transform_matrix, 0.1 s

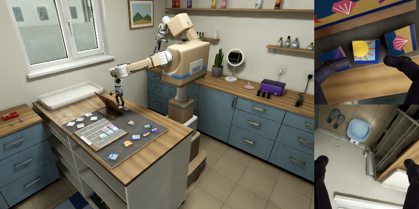R 439 -134 1248, 27 11 -96, -39 92 0, 126, tips 0 -74 146, 0 74 147. L 350 449 884, 0 0 -100, 98 -21 0, 52, tips 0 35 133, 0 -34 134. Base. Camera -882 1332 1675, 59 -66 -47, -75 -67 0
right matrix: -0.880 -0.390 0.271 0.439 -0.373 0.921 0.113 -0.134 -0.294 -0.001 -0.956 1.248; gripper: 0.126; thumb: 0.000 -0.074 0.146; index: 0.000 0.074 0.147
left matrix: 0.210 0.978 0.001 0.350 0.978 -0.210 0.000 0.449 0.000 0.001 -1.000 0.884; gripper: 0.052; thumb: 0.000 0.035 0.133; index: 0.000 -0.034 0.134
base: 0.000 0.000 0.000

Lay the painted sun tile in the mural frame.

right matrix: -0.880 -0.390 0.270 0.439 -0.373 0.921 0.114 -0.134 -0.293 0.000 -0.956 1.247
left matrix: 0.218 0.976 0.000 0.350 0.976 -0.218 -0.001 0.450 -0.001 0.000 -1.000 0.878; index: 0.000 -0.035 0.134
